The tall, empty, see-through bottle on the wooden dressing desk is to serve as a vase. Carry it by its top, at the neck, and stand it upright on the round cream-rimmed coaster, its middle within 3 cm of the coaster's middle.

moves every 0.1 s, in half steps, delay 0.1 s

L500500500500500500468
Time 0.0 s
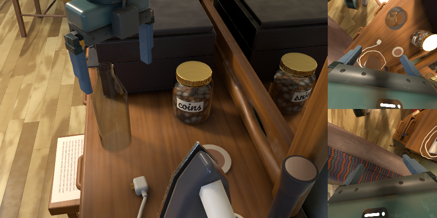C543 R423563251501600500573499568110e351520227 L481575353500600501574500568110e440524415

L496502507499494497500
L489506520494486492500
L482508536492480487500
L475512551491476484500
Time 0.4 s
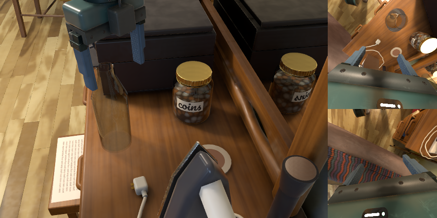C543 R423563251501600500573499568110e351520228 L479576357505600497567498574081e432520419

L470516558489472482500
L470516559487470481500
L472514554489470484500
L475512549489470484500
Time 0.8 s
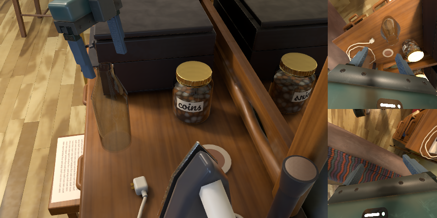C543 R423563251501600500573499568110e351520227 L472580369521597491548498588078e410513428

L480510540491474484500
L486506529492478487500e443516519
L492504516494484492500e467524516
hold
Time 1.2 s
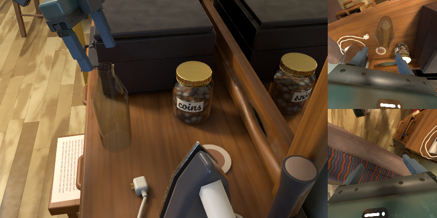C543 R423563251501600500573499568110e351520228 L469581376532594489533500595078e397515431

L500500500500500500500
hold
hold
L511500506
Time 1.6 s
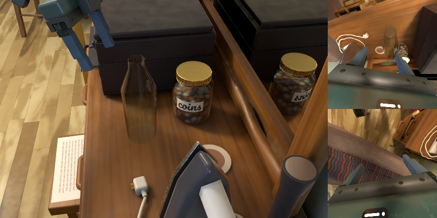C543 R423563251501600500573499568110e351520228 L469581376532594489532500595078e396515432

L528498511
L547500516
L563504519500500500477
L562518516
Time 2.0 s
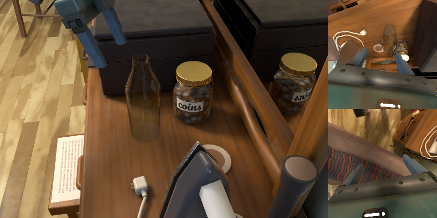C543 R423563251501600500573499568110e351520228 L478581379532594489533500595078e403516431

L546536509
L529538501
L515530499
L507520498
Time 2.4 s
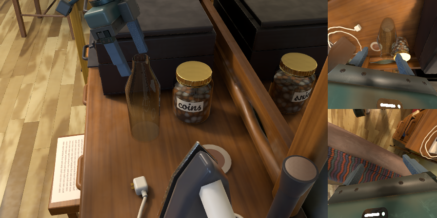C543 R423563251501600500573499568110e351520228 L486589380532594489533500595072e410519430

L503510499500500500462
hold
L500500500
hold
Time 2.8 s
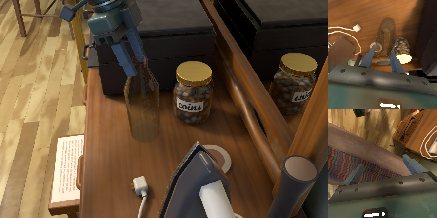C543 R423563251501600500573499568110e351520228 L486590380532594489533500595036e411519430

hold
L500498500500500500495
L501480498
L503462499501500498495
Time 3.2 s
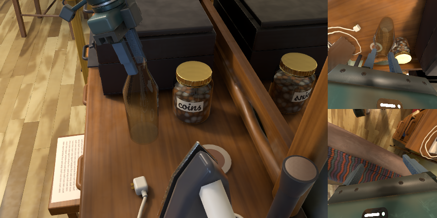C543 R423563251501600500573499568110e351520228 L486589380532594489533500595035e411519430

L510458495
L516464491
L513480494
hold
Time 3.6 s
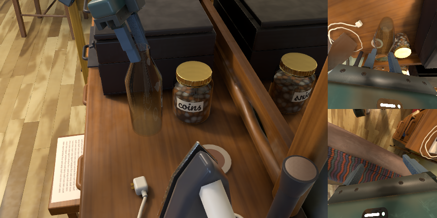C543 R423563251501600500573499568110e351520228 L489581379533594489533499595034e412518430

hold
hold
L519500487500496500500
L540500475
L558504466500494500500
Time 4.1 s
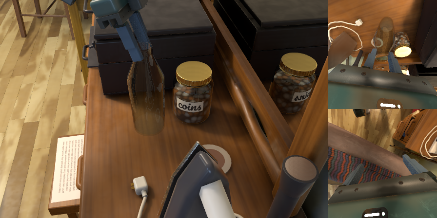C543 R423563251501600500573499568110e351520228 L492581377533594490531500595034e417519428

L570504460498492499500
L575502458498492499500
L573502459500494500500
L575502458500494500500
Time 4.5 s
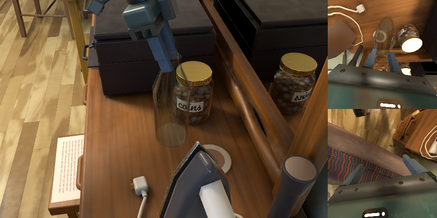C543 R423563251501600500573499568110e351520228 L507582368533594491526500596034e434528421

L573504457498492499500
L563510464499492497500
L551516473501492498500
L534522482
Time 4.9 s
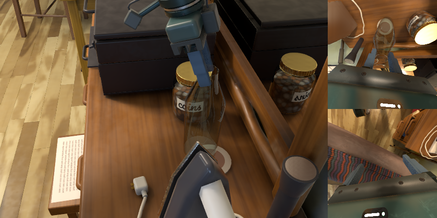C543 R423563251501600500573499568110e351520228 L522584360533594493521500598034e448547410

L518524489500498500500
L507520498
L501514498
L498506499
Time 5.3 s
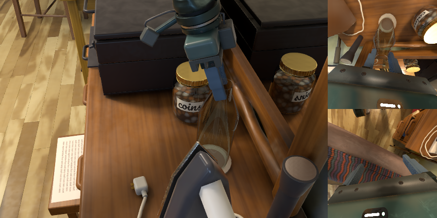C543 R423563251501600500573499568110e351520228 L526589358533594494519500598034e450550408

L498502499
hold
L500502500500500500500
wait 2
L500502500500500500518
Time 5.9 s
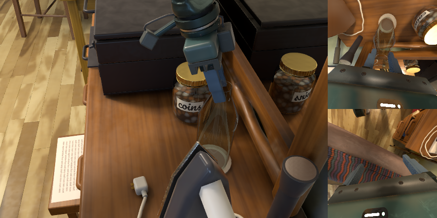C543 R423563251501600500573499568110e351520228 L525589358534594494519500598034e450550408

hold
hold
hold
L500496500500500500540
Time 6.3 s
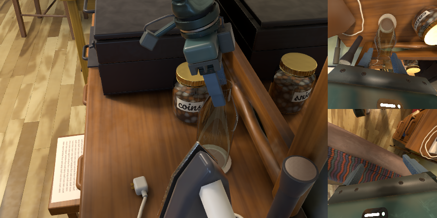C543 R423563251501600500573499568110e351520228 L525589358534594494519500598052e450549409

L496484501500500500540
L489468503500500500540
L482452504500500500540
L477440505
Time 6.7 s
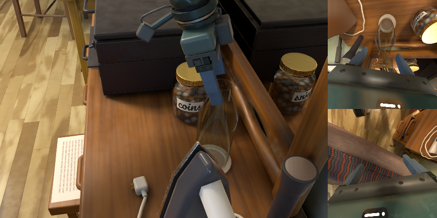C543 R423563251501600500573499568110e351520228 L523583358534594494519500598088e449548410

L478438503
L480444504
L484456503
L489466503
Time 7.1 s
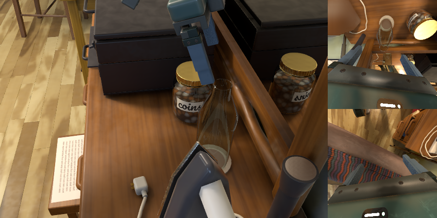C543 R423563251501600500573499568110e351520228 L519570359534594494519500598110e449546410

L493482502
hold
hold
hold
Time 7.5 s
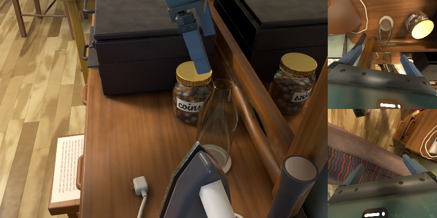C543 R423563251501600500573499568110e351520228 L518568359534594494519500598110e449547410

hold
hold
hold
hold
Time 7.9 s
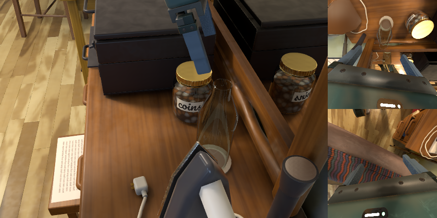C543 R423563251501600500573499568110e351520228 L518568359534594494519500598110e449547410

hold
hold
hold
hold
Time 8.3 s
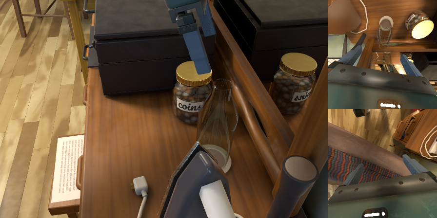C543 R423563251501600500573499568110e351520228 L518568359534594494519500598110e449547410

done
